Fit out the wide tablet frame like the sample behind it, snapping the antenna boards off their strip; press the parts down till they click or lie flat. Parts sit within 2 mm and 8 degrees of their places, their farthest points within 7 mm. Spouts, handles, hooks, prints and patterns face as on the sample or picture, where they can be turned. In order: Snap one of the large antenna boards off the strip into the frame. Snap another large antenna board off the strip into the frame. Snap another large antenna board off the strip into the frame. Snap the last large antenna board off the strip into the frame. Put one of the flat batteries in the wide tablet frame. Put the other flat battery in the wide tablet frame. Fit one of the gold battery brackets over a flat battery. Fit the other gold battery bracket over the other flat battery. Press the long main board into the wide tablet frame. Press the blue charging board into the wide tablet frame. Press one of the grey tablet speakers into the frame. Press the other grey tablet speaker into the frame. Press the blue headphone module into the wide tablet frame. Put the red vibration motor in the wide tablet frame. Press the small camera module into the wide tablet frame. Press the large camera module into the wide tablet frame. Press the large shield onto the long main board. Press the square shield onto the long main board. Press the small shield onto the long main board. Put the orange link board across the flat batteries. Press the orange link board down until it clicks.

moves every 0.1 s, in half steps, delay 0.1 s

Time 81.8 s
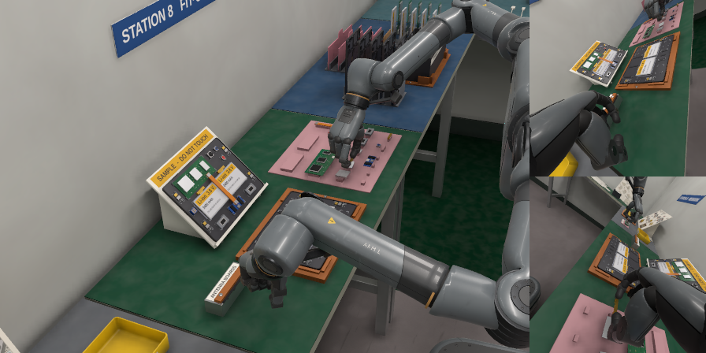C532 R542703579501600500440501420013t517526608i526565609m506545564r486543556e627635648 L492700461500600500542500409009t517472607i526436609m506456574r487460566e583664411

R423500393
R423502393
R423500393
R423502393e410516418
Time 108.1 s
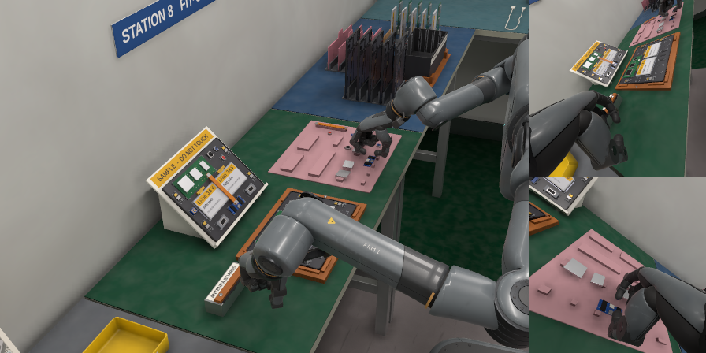C532 R562714607500600500419500558009t517528608i526564609m506544575r487541567e661674638 L492700461500600500542500409009t517472607i526436609m506456574r487460566e583664411

R502518501
R502512501
R500508500
hold
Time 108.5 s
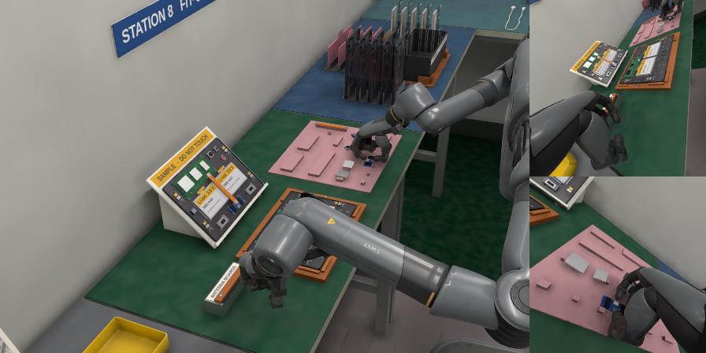C532 R562718607500600500419500559009t517528608i526564609m506544575r487541567e662675638 L492700461500600500542500409009t517472607i526436609m506456574r487460566e583664411

hold
Rt500503500i500496500
Rt500504500i500495500
Ri500494500
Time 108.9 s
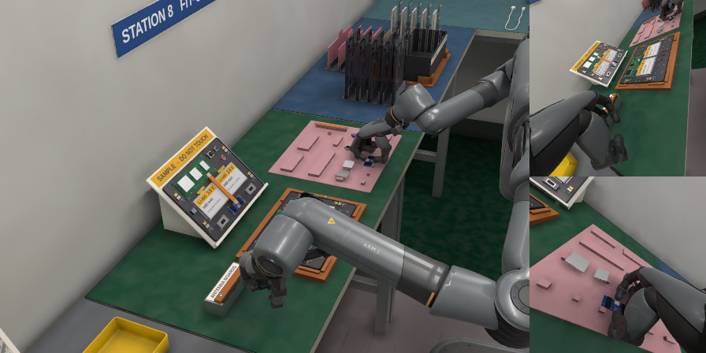C532 R562718607500600500419500558007t517529608i525562609m506544575r487541567e662675637 L492700461500600500542500409009t517472607i526436609m506456574r487460566e583664411

Rt500501500i500499500
Rt500500499i500497498
Rt501503498i500495497m500500497r500500497
Rt501505497i500494496
Rt501505498m500500497r500500497
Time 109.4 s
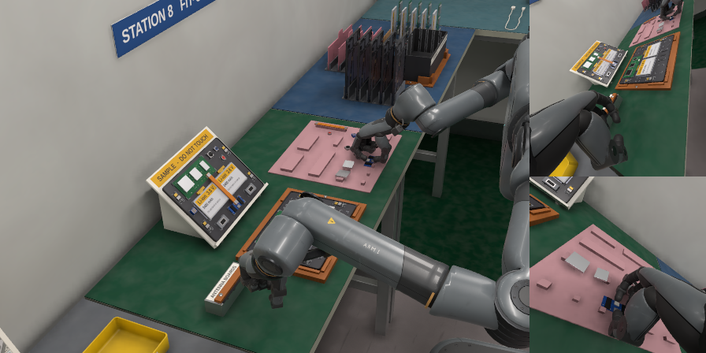C532 R562718607500600500419500558006t517530607i525560609m506544574r487541566e662675637 L492700461500600500542500409009t517472607i526436609m506456574r487460566e583664411

Rt501506498i500493497m500500497r500500497
Rm500500497r500500497
Rm500500497
R500496500t501508497i499492495m500500497r500500497
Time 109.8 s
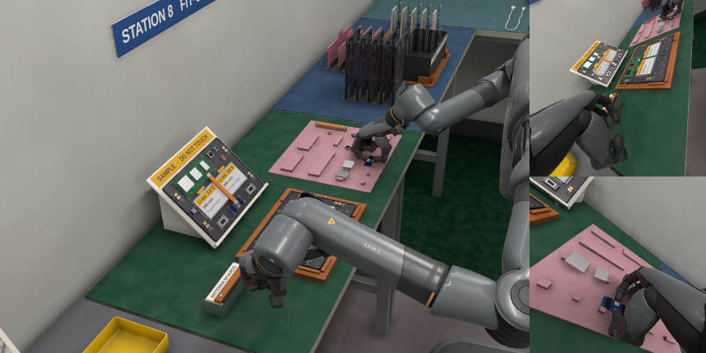C532 R562718607500600500419500559006t517530607i525560609m506544570r487541562e662675637 L492700461500600500542500409009t517472607i526436609m506456574r487460566e583664411

R501480498t501512495i499488493m500500497
R497460492m500500497r500501497
R487442470t502513495i499487493m500500497
R474438440r500501498e419522495
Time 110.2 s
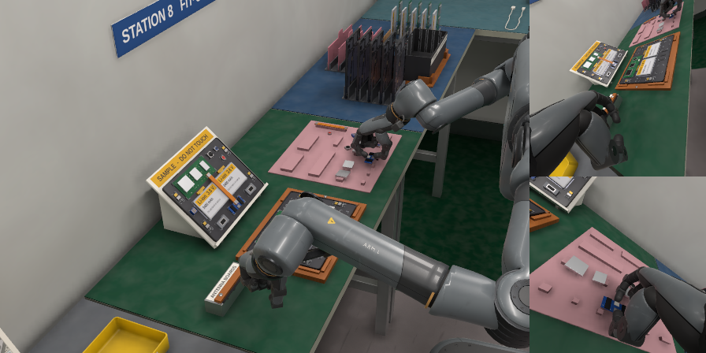C532 R562714607500600500419500559005t517530607i525560609m506544566r487541559e661675638 L492700461500600500542500409009t517472607i526436609m506456574r487460566e583664411

R461458410m500501498r500501498e389538479
R453480389e373548456
R449494383e373542441
R450498381e382532432
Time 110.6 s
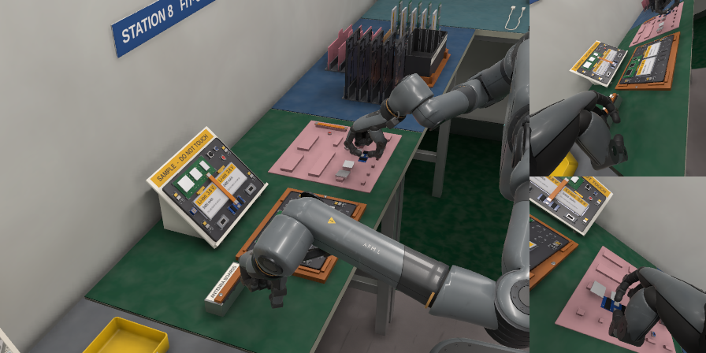C532 R553704585500600500419500558006t517530608i525560610m506545564r486542556e632685629 L492700461500600500542500409009t517472607i526436609m506456574r487460566e583664411

R451500384500500500500e390522422
R451502384e400514416
R450500381e408506411
R452500382e418498409
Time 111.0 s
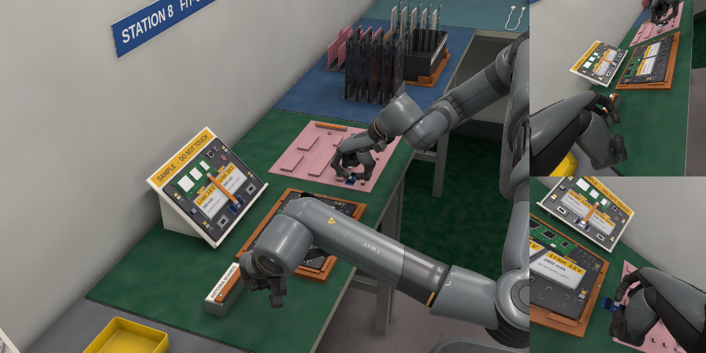C532 R543704562500600501419500559006t517530608i525560610m506545564r486542556e614688616 L492700461500600500542500409009t517472607i526436609m506456574r487460566e583664411

R452502382e424488409
R453506389e423464426
R458514402e428446450
R467524426e442444468
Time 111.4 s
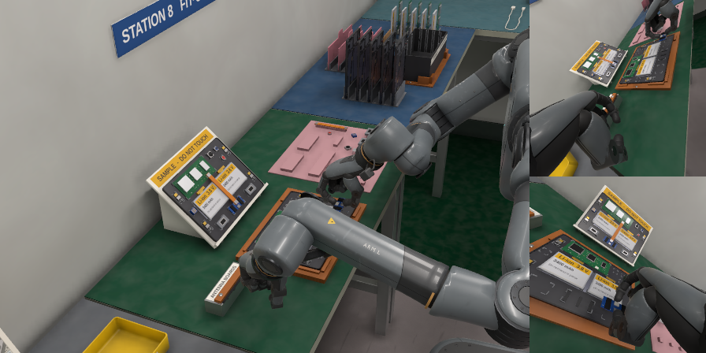C532 R533705537501600501419500559006t517530608i525560610m506545564r486542556e596684597 L492700461500600500542500409009t517472607i526436609m506456574r487460566e583664411

R480532461e467460492
R494530489e483476508
R499518502e495490511
hold
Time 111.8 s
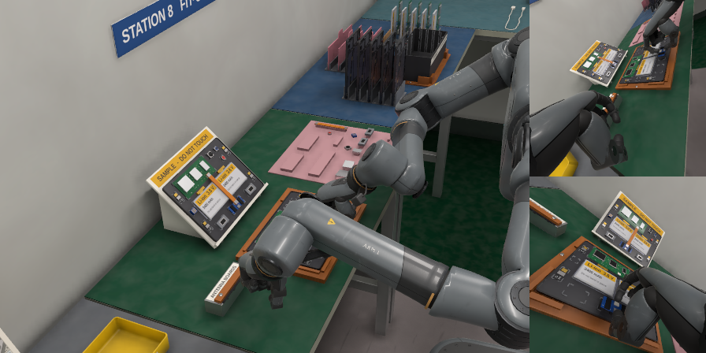C532 R529711526500600501419500559006t517530608i525560610m506545564r486542556e587675593 L492700461500600500542500409009t517472607i526436609m506456574r487460566e583664411

hold
hold
R499504502
R497508503e494488504
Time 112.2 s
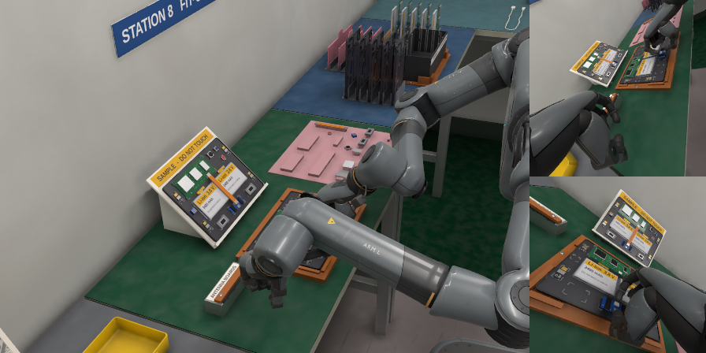C532 R529712526500600500419500558006t517530608i525560610m506545564r486542556e587675593 L492700461500600500542500409009t517472607i526436609m506456574r487460566e583664411

R497508501e490482507
R499506502e493486506
R500506500e493488506
R500506500e492486503
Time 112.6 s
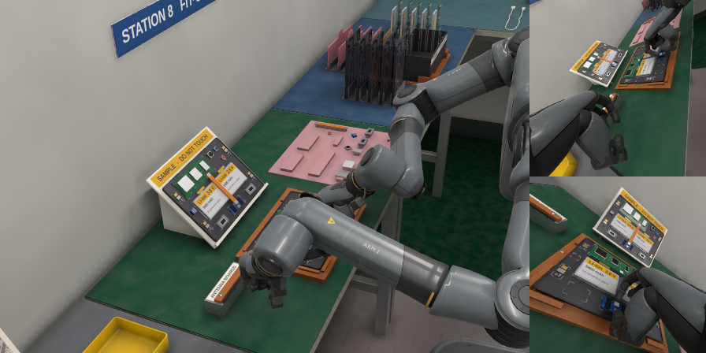C532 R528713526500600500419500558005t517531608i525559610m506545564r486542556e586672595 L492700461500600500542500409009t517472607i526436609m506456574r487460566e583664411

R502510501e494488504
R502516501e496490505
R504524502e499500502
R504530502e504506502
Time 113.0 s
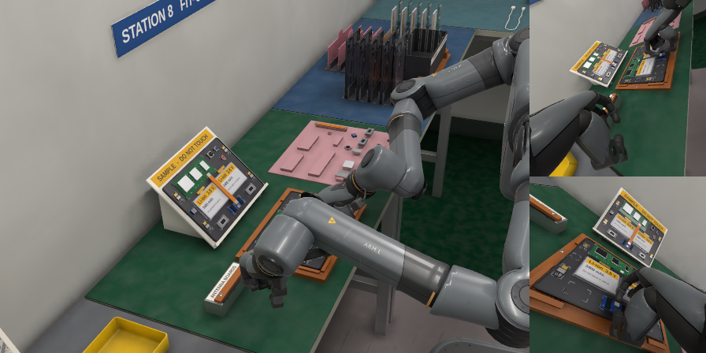C532 R528714526499600500419500558005t516530607i525559609m506545564r486542556e584669596 L492699461500600500542500409009t517472607i526436609m506456574r487460566e583664411

R504530502
R503530503
hold
hold
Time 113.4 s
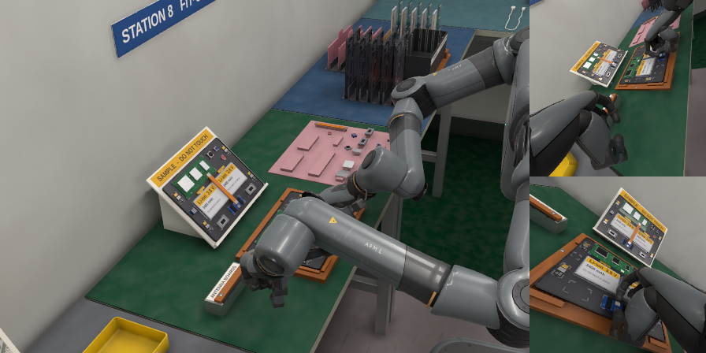C532 R528715526499600499419499558006t516530606i525560608m506545564r486542556e584669596 L492699461500600500542500409009t517472607i526436609m506456574r487460566e583664411

R501518503t502512497i499488495r500501500
R499508502t501508498i499492497e494490499
R500502500t501503499i500497499r500500501e488480501
R500498500t500499500i500501500r500499500e490480502
Rt500498499e496488500
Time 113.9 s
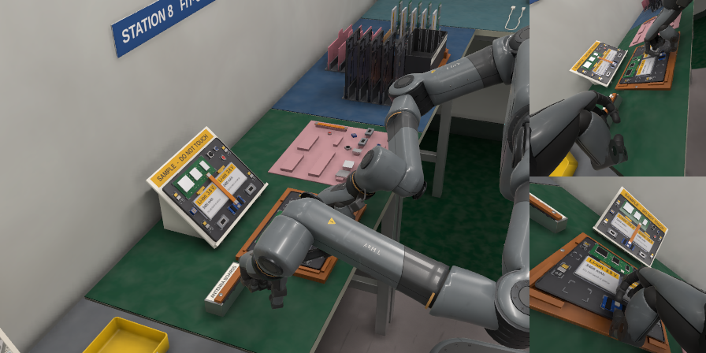C532 R528714526500600500419500558006t516530607i525559609m506545564r486543557e583667596 L492700461500600500542500409009t517472607i526436609m506456574r487460566e583664411

R500498500i500502499
R500498500t500499500i500504500m500499502r500499502e496492500
R500494500m500500506r500499505e493486501
R499480502t501500502m500500506r500499505e494484504
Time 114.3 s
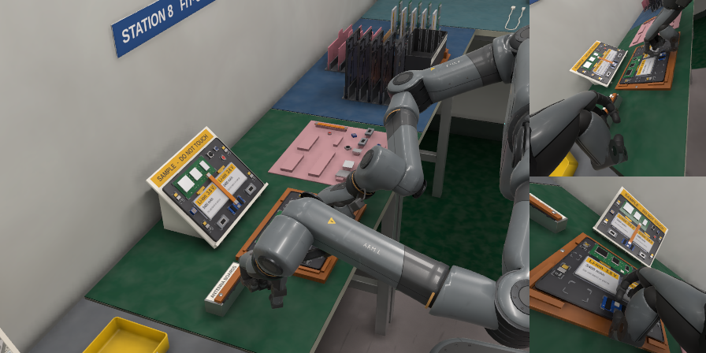C532 R528714526501600500419500558009t516528606i525562608m506544564r487542557e582664596 L492700461500600500542500409009t517472607i526436609m506456574r487460566e583664411

R502464510m500500506r500499506e497484512
R515456540m500500505r500499506e508486541
R526458575m500499505e523488572
R533474602e541490595
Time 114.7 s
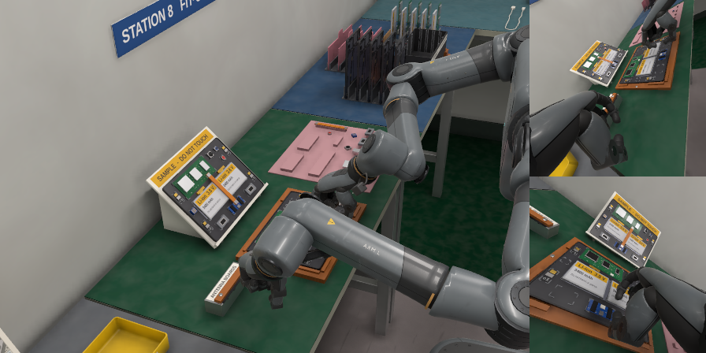C532 R530706532500600500419500558009t517528608i525564609m506544572r487540565e582661601 L492700461500600500542500409009t517472607i526436609m506456574r487460566e583664411

R537488617m500500502e560492606
R538498620e572490602
R538500620e583482598
R539500623e595476595
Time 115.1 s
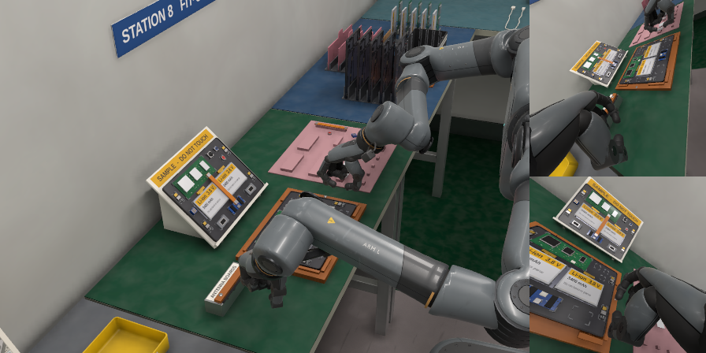C532 R538704557500600500419500558009t517528608i525564609m506544575r487540566e594659623 L492700461500600500542500409009t517472607i526436609m506456574r487460566e583664411

R539500623
R541502624
R539500623
R538500620
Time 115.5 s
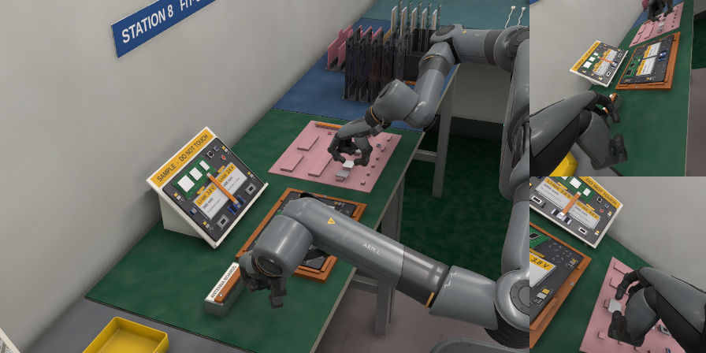C532 R547704584500600500419500558009t517528608i525564609m506544575r487540566e618653642 L492700461500600500542500409009t517472607i526436609m506456574r487460566e583664411

R539500623
R540500621
R538500620
R534502610
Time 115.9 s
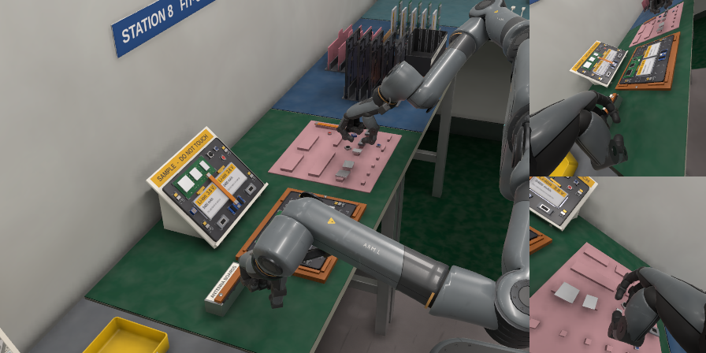C532 R555704611500600500419500558009t517528608i525564609m506544575r487540566e644639650 L492700461500600500542500409009t517472607i526436609m506456574r487460566e583664411

R529508592
R520518564
R511524534
R505516513
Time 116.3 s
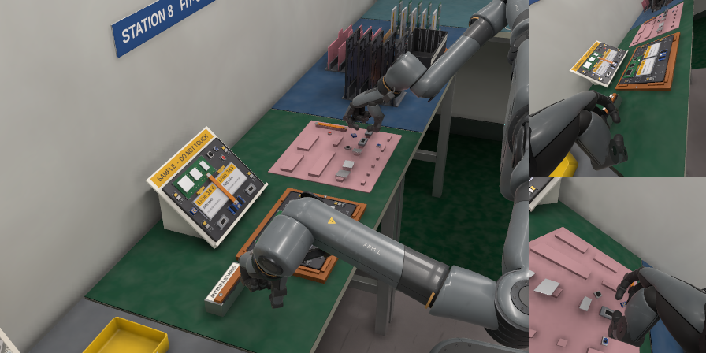C532 R560706628500600500419500558009t517528608i525564609m506544575r487540566e659627649 L492700461500600500542500409009t517472607i526436609m506456574r487460566e583664411

hold
R500500500
hold
R500502500
R500512500
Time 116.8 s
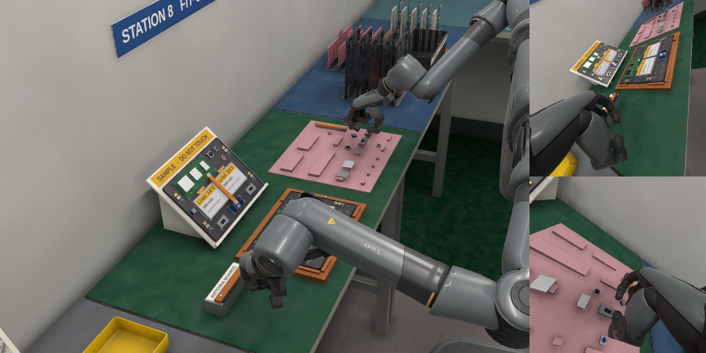C532 R561708629500600500419500558009t517528608i525564609m506544575r487540566e659627649 L492700461500600500542500409009t517472607i526436609m506456574r487460566e583664411

R501522498
R501524498
R500524500
R500520500
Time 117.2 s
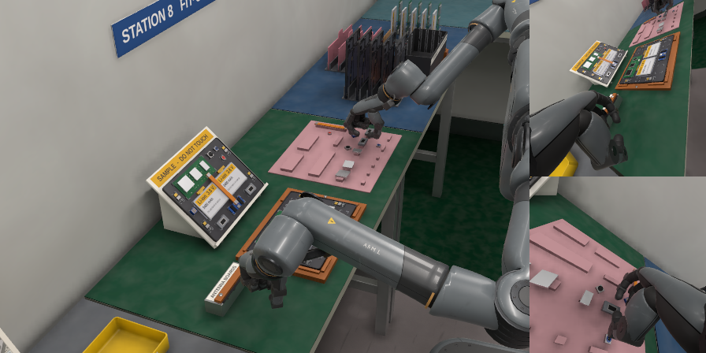C532 R561712629500600500419500558009t517528608i525564609m506544575r487540566e658629649 L492700461500600500542500409009t517472607i526436609m506456574r487460566e583664411

R500514500
R500510500
R500508500
Re497496501
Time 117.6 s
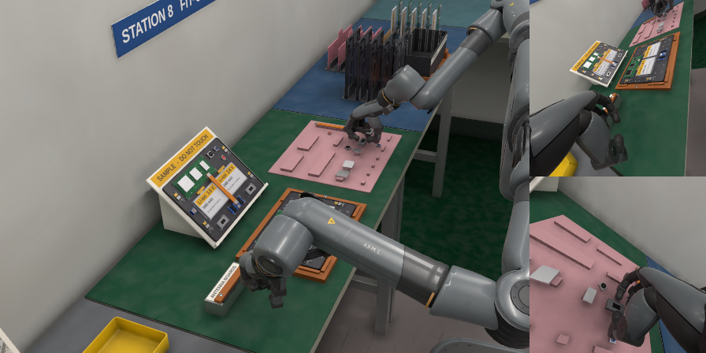C532 R561715629500600500419500558009t517528608i525564609m506544575r487540566e658632649 L492700461500600500542500409009t517472607i526436609m506456574r487460566e583664411

hold
hold
Rt500503500i500498501
Rt500505500i499496501
Ri499495500
